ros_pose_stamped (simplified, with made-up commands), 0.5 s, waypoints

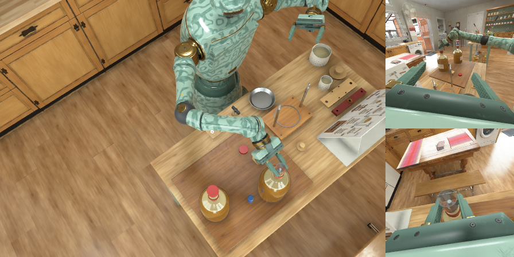R 770 -301 300, 82 1 -58, 0 -100 -2, 37. L 417 178 363, 45 -89 -7, -86 -41 -30, 110. Base. Camera 949 -731 1545, -39 20 -90, 62 78 -9
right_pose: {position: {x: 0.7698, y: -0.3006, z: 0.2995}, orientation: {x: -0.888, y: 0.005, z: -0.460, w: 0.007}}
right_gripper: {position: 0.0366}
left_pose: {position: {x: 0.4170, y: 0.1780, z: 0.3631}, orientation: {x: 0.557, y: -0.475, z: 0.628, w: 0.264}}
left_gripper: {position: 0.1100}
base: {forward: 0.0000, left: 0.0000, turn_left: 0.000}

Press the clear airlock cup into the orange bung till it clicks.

right_pose: {position: {x: 0.7725, y: -0.3012, z: 0.2742}, orientation: {x: -0.896, y: 0.005, z: -0.444, w: 0.008}}
right_gripper: {position: 0.0266}
left_pose: {position: {x: 0.4166, y: 0.1782, z: 0.3634}, orientation: {x: 0.556, y: -0.475, z: 0.628, w: 0.264}}
base: {forward: 0.0002, left: 0.0000, turn_left: 0.000}
